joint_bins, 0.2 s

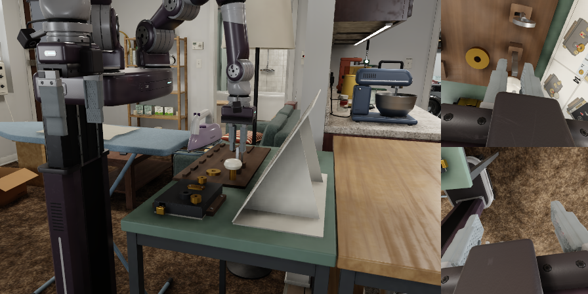R joints 66 12 21 117 1 31 -67, 190 -477 248, 1 1 -100, 0 -100 -1, 94. L joints -26 53 1 116 2 10 109, 380 27 93, 0 0 -100, 100 -10 0, 22. Torso joints 872. Base. Camera 532 -983 352, -19 95 -25, 98 20 1

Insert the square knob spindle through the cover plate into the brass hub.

128 128 128 128 128 128 128 255 129 133 130 125 129 125 127 59 128 128 128 128
